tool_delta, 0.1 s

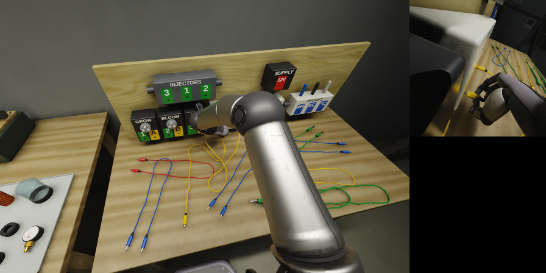R 63 546 517, -8 89 45, 100 7 3, 1, tips 11 29 90, 16 47 92, 6 38 52, -9 36 47. Base. Head -12 48. Camera 601, 0 74 67, 100 0 0

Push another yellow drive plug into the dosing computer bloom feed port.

R509494504500509500499t505521486i505478481m500500500r500500500 B500500500
